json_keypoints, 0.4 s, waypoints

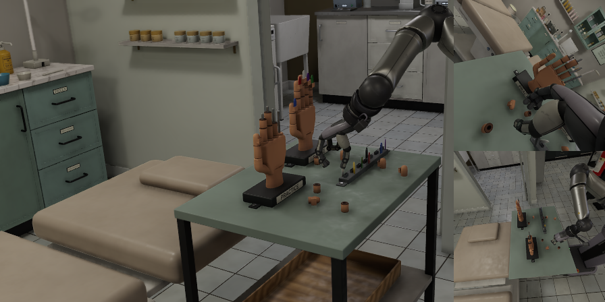R 421 -2 977, 0 -3 -100, 100 6 0, 29, tips 13 18 104, 20 60 105, 6 60 105, -8 34 55. Base. Camera -180 1204 1468, 57 -76 -31, -81 -58 -8
{"arm": {"points": [420.4, 2.2, 1097.0, 395.9, -3.0, 977.1, 445.2, -0.3, 977.1], "thumb": [12.8, 18.3, 104.2], "index": [20.1, 60.1, 104.9], "middle": [5.5, 60.5, 105.2], "ring": [-8.2, 33.8, 55.0]}, "base": [0.0, 0.0, 0.000]}

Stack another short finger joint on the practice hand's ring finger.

{"arm": {"points": [394.7, 4.4, 1015.1, 369.3, 3.2, 895.2, 419.3, 5.1, 895.0], "thumb": [13.0, 18.2, 104.2], "index": [20.1, 60.7, 105.3], "middle": [5.6, 60.6, 105.3], "ring": [-8.2, 33.9, 54.4]}, "base": [-0.1, 0.0, 0.000]}
